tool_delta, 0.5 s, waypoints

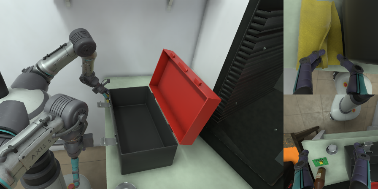R -132 413 272, 0 100 0, -18 0 98, 83, tips 0 -50 96, 8 49 97, -8 49 97. L -136 594 803, 60 79 12, 19 0 -98, 22, tips 0 17 96, 8 -16 97, -8 -16 97. Camera 634, 4 57 82, 100 -6 0

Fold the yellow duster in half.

R500500500t500500500i500500500m500500500 L553469468504513494501t500500501i500499500m500499500
